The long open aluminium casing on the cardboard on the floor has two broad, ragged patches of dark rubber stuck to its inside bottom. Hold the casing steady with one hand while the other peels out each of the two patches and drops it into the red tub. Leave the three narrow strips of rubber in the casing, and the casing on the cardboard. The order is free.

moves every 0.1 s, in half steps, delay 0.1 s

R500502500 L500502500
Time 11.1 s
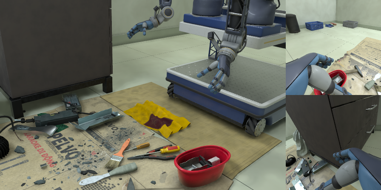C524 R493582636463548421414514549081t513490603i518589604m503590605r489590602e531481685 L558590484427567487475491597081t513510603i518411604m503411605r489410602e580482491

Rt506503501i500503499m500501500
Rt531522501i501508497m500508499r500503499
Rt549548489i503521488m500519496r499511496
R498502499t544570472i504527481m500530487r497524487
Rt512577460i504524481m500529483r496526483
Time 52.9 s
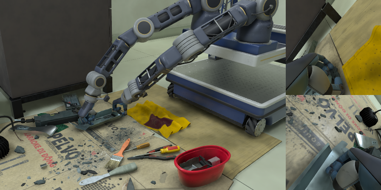C524 R443671543526596513422528444000t518537568i516532600m505537563r492533555e501568588 L475673576494600505577508437015t514479590i514442591m505463562r492466555e547571533

Lt500497499m500500498r500500498
Ri498507504 Li500504500m500500497
Lr500500498
Ri498505503
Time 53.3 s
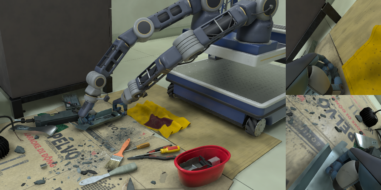C524 R443671543526596513422528444000t518537568i516532600m505537563r492533555e501568588 L475673576494600505577507437014t514479590i515442590m506463560r492466554e548571533

hold
hold
hold
hold
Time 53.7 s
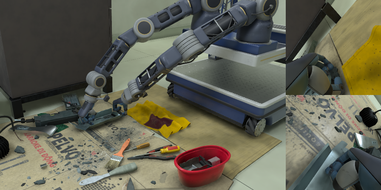C524 R442671543526596513422528444000t518537568i516531600m505537563r492533555e501568588 L475673576494600505577507437014t514479590i514443590m506463559r492466552e548571533

hold
Ri498506503
hold
Ri498507503
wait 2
Ri498507503
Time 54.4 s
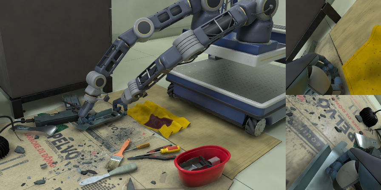C524 R442671543526596513422528444000t518537568i516532600m505537563r492533555e501568588 L475673576494600504577507437014t514479590i514443590m506463559r492466552e547571533

hold
hold
hold
hold
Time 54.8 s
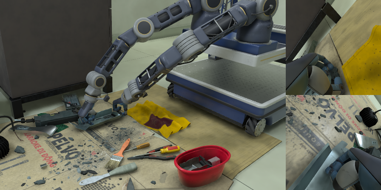C524 R442671543526596513422528444000t518537568i516532600m505537563r492533555e501568588 L475673576494600504577507437014t514479590i514443590m506463559r492466552e547571533

hold
Ri498506503
hold
hold
Ri499505503
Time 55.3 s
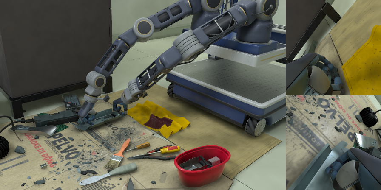C524 R442671543526596513422528444000t518537568i516532600m505537563r492533555e501568588 L475673576494600504577507437014t514479590i514443590m506463559r492466552e547571533

hold
hold
hold
hold
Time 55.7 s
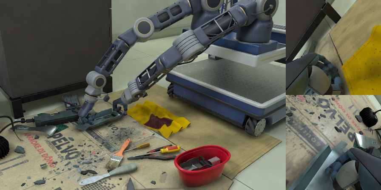C524 R442671543526596513422528444000t518537568i516531600m505537563r492533555e501567588 L475673576494600504577507437014t514479590i514443590m506463559r492466552e547571533

Ri498506503
Ri498507503
hold
hold
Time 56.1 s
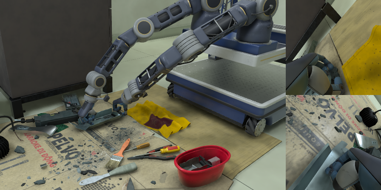C524 R442671543526596513422528444000t518537568i516531600m505537563r492533555e501567588 L475673576494600504577507437014t514479590i514443590m506463559r492466552e547571533

Ri498508503
hold
hold
hold
hold
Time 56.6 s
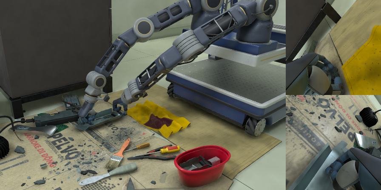C524 R442671543526596513422528444000t518537568i516532600m505537563r492533555e501568588 L475673576494600504577507437014t514479590i514443590m506463559r492466552e547571533

hold
Ri498506503
hold
Ri499505503
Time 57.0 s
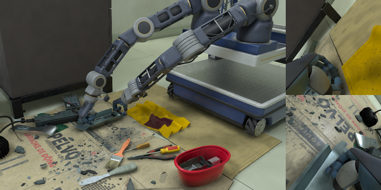C524 R442671543526596513422528444000t518537568i516532600m505537563r492533555e501568588 L475673576494600504577507437014t514479590i514443590m506463559r492466552e547571533

hold
Ri499504503
Ri499504502
hold
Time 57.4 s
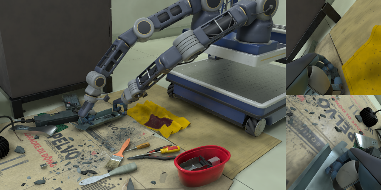C524 R442671543526596513422528444000t518537568i516531600m505537563r492533555e501568588 L475673576494600504577507437014t514479590i514443590m506463559r492466552e547571533

Ri499505502
hold
hold
L503508500
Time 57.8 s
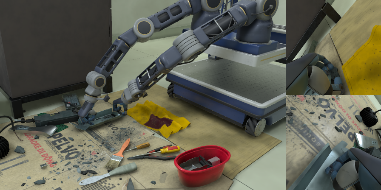C524 R442671543526596513422528444000t518537568i516531600m505537563r492533555e501568588 L475673576494600504577507437014t514479590i514443590m506463559r492466552e547571533

L503502500
L503496500
L501490498t500496499
L498482499t500495498i501505499m500500499r500499499
